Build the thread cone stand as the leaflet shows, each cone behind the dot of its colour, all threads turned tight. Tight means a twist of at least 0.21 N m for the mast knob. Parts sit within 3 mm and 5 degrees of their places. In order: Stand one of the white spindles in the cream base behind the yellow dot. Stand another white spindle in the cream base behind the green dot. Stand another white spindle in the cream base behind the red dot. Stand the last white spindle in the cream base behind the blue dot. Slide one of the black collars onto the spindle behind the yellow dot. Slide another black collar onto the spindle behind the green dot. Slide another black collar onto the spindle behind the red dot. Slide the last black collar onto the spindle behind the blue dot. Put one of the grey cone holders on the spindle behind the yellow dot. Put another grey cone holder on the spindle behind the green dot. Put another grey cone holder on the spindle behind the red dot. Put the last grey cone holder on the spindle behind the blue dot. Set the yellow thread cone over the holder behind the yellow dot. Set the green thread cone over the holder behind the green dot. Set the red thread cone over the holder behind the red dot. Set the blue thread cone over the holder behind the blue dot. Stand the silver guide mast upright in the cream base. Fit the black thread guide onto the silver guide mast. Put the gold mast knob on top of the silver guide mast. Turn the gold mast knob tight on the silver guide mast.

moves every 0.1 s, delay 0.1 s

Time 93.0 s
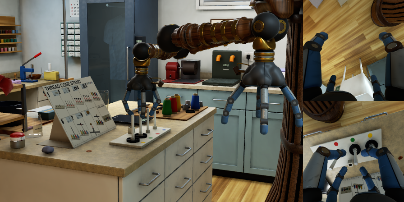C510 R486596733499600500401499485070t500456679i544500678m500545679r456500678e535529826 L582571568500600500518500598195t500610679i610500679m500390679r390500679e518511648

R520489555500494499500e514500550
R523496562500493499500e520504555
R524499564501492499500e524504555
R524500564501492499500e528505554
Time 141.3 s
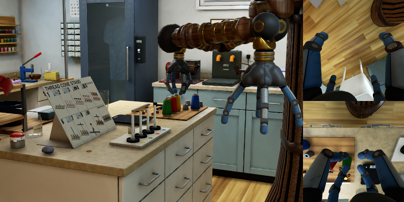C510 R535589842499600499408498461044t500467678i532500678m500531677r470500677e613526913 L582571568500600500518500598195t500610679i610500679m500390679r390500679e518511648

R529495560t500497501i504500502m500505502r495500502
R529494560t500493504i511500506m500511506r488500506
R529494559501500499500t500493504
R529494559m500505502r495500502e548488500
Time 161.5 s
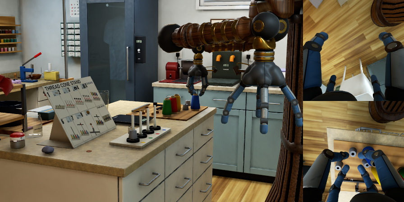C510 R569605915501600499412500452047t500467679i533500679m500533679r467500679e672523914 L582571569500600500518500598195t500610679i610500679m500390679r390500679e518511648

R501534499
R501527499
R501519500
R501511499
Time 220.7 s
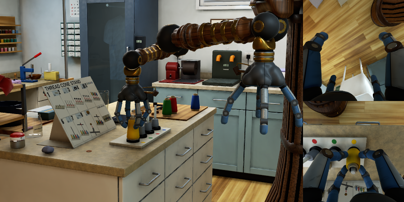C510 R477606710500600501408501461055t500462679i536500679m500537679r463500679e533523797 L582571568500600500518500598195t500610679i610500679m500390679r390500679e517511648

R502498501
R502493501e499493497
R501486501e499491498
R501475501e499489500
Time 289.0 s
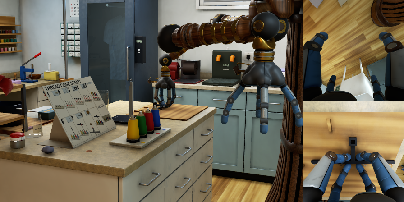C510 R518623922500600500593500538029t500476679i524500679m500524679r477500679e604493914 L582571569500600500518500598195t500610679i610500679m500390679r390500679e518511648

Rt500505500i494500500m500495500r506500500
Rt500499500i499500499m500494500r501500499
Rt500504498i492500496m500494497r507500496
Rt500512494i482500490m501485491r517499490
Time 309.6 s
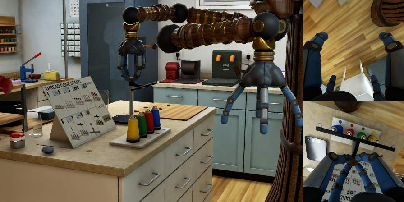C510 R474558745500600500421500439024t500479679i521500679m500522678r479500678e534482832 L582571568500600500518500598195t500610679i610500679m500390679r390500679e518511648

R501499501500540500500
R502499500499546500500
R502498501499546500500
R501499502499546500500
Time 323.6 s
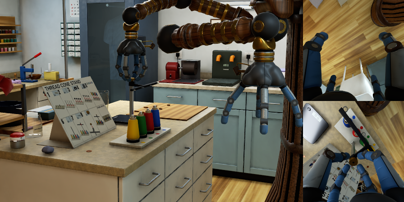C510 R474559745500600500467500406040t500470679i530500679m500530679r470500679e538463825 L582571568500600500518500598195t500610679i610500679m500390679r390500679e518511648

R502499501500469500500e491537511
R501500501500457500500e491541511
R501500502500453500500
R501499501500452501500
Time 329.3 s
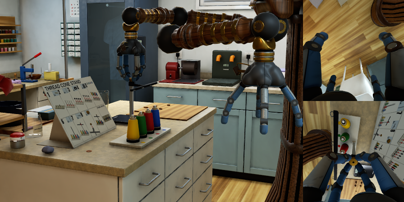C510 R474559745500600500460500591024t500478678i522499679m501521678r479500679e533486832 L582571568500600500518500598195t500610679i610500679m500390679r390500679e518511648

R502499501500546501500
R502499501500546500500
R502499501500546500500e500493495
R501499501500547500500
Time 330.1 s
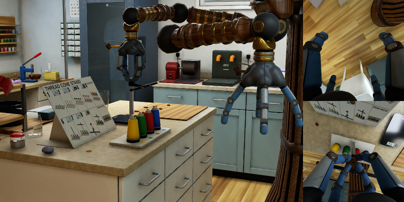C510 R474559745500600500585500553024t500478678i522499679m500521679r479500679e534481832 L582571568500600500518500598195t500610679i610500679m500390679r390500679e518511648

R502499501500546500500
R502499501500547500500i487502494r513499494
R502499501499547500500
R501499501499546500500
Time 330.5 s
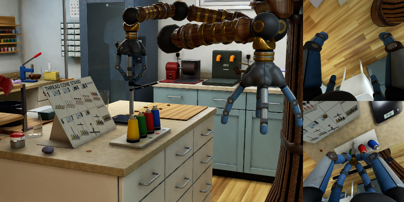C510 R474559745500600500599500484024t500478678i522500679m500521679r479500679e535478831 L582571568500600500518500598195t500610679i610500679m500390679r390500679e518511648

R501499502500546499500
R502499501500546499500
R502499501500547500500
R502499501500547500500i488500494r514500493
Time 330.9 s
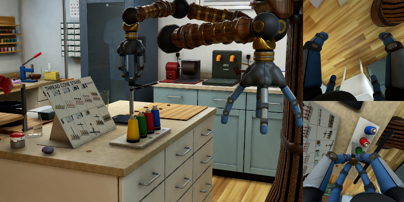C510 R474559745500600500564500423024t500478678i522500679m500521679r479499679e535475830 L582571568500600500518500598195t500610679i610500679m500390679r390500679e518511648

R502499501500546500500
R501499501500546500500
R501499500499537500500
R502499501500519500500
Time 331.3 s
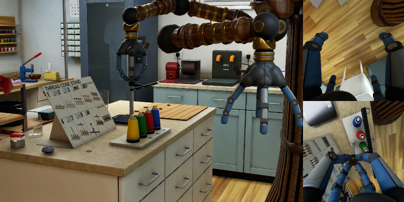C510 R474559745500600500498500400024t500478678i522500679m500521679r479499679e536471828 L582571568500600500518500598195t500610679i610500679m500390679r390500679e518511648

R502499501
hold
hold
Rt500505498i493500497m500493497r508500497
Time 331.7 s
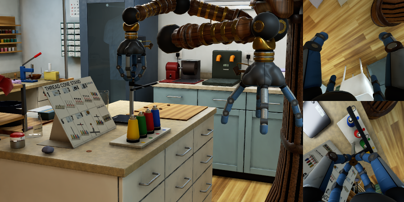C510 R474559745500600500481500402024t500478678i522500679m500521679r479499679e536470828 L582571568500600500518500598195t500610679i610500679m500390679r390500679e518511648

Rt500501500i499500500m500499500r501500500
Rt500499500i501500500m500501500r499500500
Rt500498500i501500500m500501500r499500500
Rt500498499i502500499m500502499r498500499
Rt500497499i503500499m500502499r498500499
Rt500494500i507500500m500507500r492500499
Rt500496501r493500500
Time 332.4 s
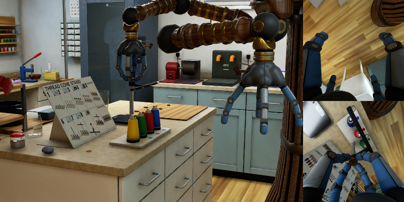C510 R474559745500600500481500402030t500474678i524500678m500523679r476499679e536470828 L582571568500600500518500598195t500610679i610500679m500390679r390500679e518511648

Rr495501500
hold
R502499501499491500500m500501500e497509499
R501499501499472500500t500499500
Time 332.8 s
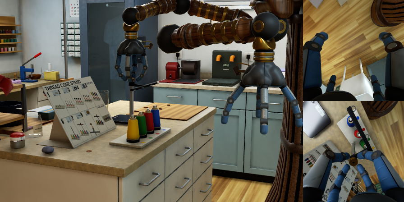C510 R474559745500600500481500402040t500470679i530500679m500529679r470500679e536470828 L582571568500600500518500598195t500610679i610500679m500390679r390500679e518511648

R501500502500458501500
R502500501500454501500
R502499500500453500500
R501499501500453500500
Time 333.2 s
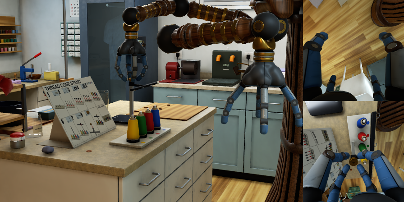C510 R474559745500600499544500410041t500469679i531500679m500530679r469500679e535475830 L582571568500600500518500598195t500610679i610500679m500390679r390500679e518511648

R502499501500454500500
R501499502500454501500
R501499501500453501500
R502499501500453500500
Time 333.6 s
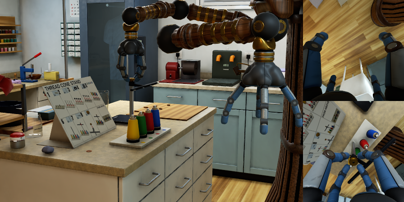C510 R474559745500600500589500454041t500469679i531500679m500530679r469500679e535477830 L582571568500600500518500598195t500610679i610500679m500390679r390500679e518511648

R502500501500454500500
R501499501500454501500
R502499501500453501500
R502499501500453500500
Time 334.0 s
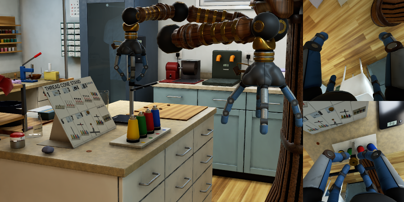C510 R474559745500600500597500524041t500469679i531500679m500530679r469500679e534480831 L582571568500600500518500598195t500610679i610500679m500390679r390500679e518511648

R502499501500453500500
R502499501500454500500
R501499501500454500500
R501499501500453501500
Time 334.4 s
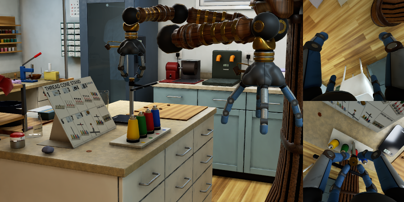C510 R474559745500600500557500582041t500469679i531500679m500530679r469500679e534483831 L582571568500600500518500598195t500610679i610500679m500390679r390500679e518511648

R502500501500453501500
R502500501500454500500
R501499500500454500500
R501499501500453500500
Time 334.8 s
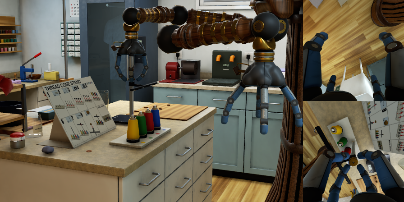C510 R474559745500600500489500599041t500469679i531500679m500530679r469500679e534485832 L582571568500600500518500598195t500610679i610500679m500390679r390500679e518511648

R502499501500453500500
R502499501500454500500
R502499501500454500500
R501499501500453500500
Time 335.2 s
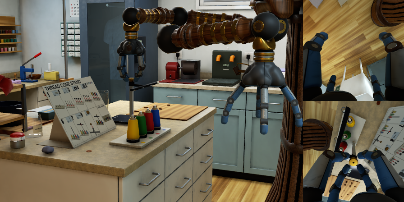C510 R474559745500600500426500567041t500469679i531500679m500530679r469500679e533487832 L582571568500600500518500598195t500610679i610500679m500390679r390500679e518511648

R501499501500453500500
R502499501500454500500
R502499501500454500500
R501499501500453500500
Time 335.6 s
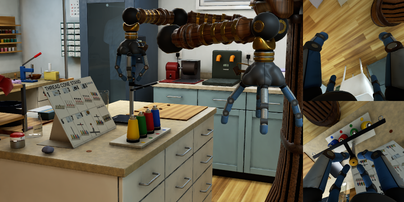C510 R474559745500600500400500502041t500469679i531500679m500530679r469500679e533488832 L582571568500600500518500598195t500610679i610500679m500390679r390500679e518511648

R501499501500453500500
R502499500500466500500
R502499500500486500500
hold
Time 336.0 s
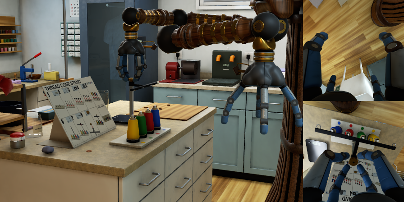C510 R474559745500600500419500441041t500469679i531500679m500530679r469500679e533490832 L582571568500600500518500598195t500610679i610500679m500390679r390500679e518511648

R502500501500500501500t500501500i499500500m500499500
Rt500505500i495500500m500495500r504500500
hold
Rt500505500i494500500m500494500r504500500
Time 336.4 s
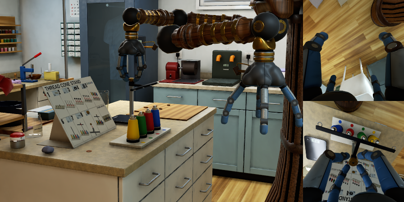C510 R474559745500600500421500439038t500471679i529500679m500529679r470500679e533490832 L582571568500600500518500598195t500610679i610500679m500390679r390500679e518511648

R501499501t500505500i494500500m500494500r505500500
Rt500505500i494500500m500494500
Rt500501500i494500500m500497500r505500500
Ri499500499m500499499r505500500
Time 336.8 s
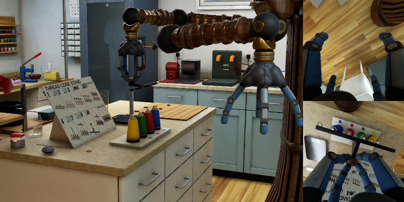C510 R474559745500600500421500439027t500477679i523500680m500523680r475500679e533489832 L582571568500600500518500598195t500610679i610500679m500390679r390500679e518511648

Rt500505498i494500497m500493497r504500498
Rt500509496i489500494m500488494r508500495
Rt500510495i486500493m500486493r510500494
R502499501500512500500t500508496i489500494m500488494r509500495
R502499501500532500500i490500495
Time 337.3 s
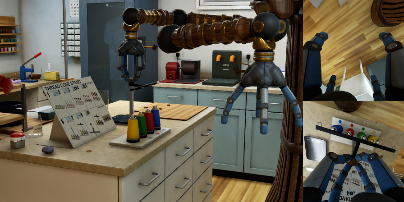C510 R474559745500600500421500439025t500478679i521500679m500522679r477500679e533490832 L582571568500600500518500598195t500610679i610500679m500390679r390500679e518511648

R502499501500544500500
R501498501500546500500t500508496i488501494m500487493r511499495
R501499501499546500500t500510495i486501493m500485492r512499494e499502497
R502499501499546500500
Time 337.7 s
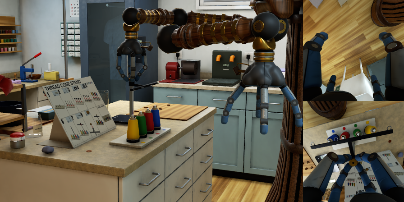C510 R474559745500600500400500493024t500478679i521499679m500522679r477501678e533488832 L582571568500600500518500598195t500610679i610500679m500390679r390500679e518511648

R502498502500547500500r513499494
R501499501500547500500
R501499500500546500500
R502499501500546500500
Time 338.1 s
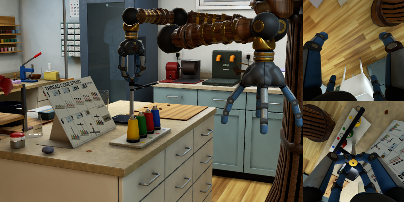C510 R474559745500600500420500560024t500478679i521499679m500521679r477501679e533487832 L582571568500600500518500598195t500610679i610500679m500390679r390500679e518511648

R502499501500546500500
R502499501499546500500
R502499501499547500500
R502499502500547500500
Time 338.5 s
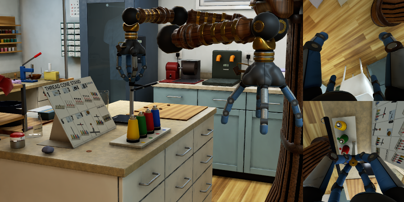C510 R474559745500600500479500598024t500478679i521499679m500521679r477501679e534486832 L582571568500600500518500598195t500610679i610500679m500390679r390500679e518511648

R501499501500546500500e500491494
R501499500500546500500
R502499501500546500500m499485493r513498493
R502499501500546500500
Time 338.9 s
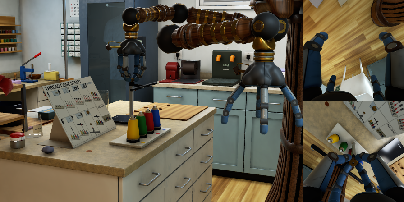C510 R474559745500600500549500587024t500478679i521499679m500521679r477501679e534482831 L582571568500600500518500598195t500610679i610500679m500390679r390500679e518511648

R501499501500547500500
R502499501500547500500
R502499501500546500500
R501499501500546500500
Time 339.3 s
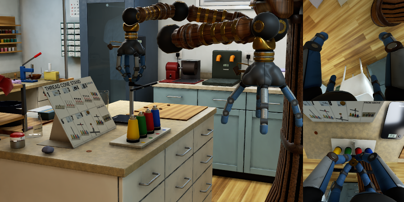C510 R474559745500600500594500534024t500478679i521500679m500521679r477500678e534479831 L582571568500600500518500598195t500610679i610500679m500390679r390500679e518511648

R501499501500546500500
R502499501500547500500
R502499501500547500500
R502499501499546500500
